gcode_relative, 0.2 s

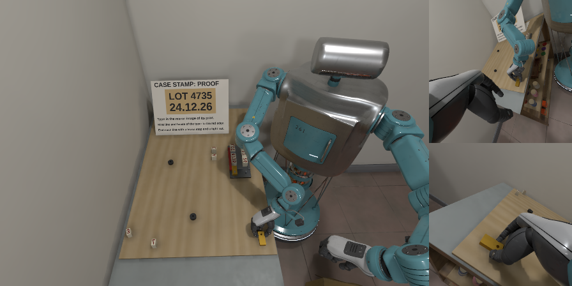R 549 46 24, 19 18 -97, 67 -74 0, 11, tips 15 27 124, 15 62 126, 6 43 74. L 586 258 261, -2 2 -100, -6 100 2, 21, tips 15 -22 125, 15 -72 126, 7 -43 74. Base. Camera 940 154 925, -53 -46 -72, -64 76 -1

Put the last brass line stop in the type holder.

T1 G91 G1 X0.0 Y0.0 Z1.9 A0.0 B0.0 C0.0 S0.0
T1 M100 (thumb) 0.9 7.1 -1.9
T1 M100 (index) 0.9 -5.5 -2.0
T1 M100 (middle) 0.0 0.0 -1.0
T2 G91 G1 X0.0 Y0.0 Z0.0 A0.0 B0.0 C0.0 S20.7
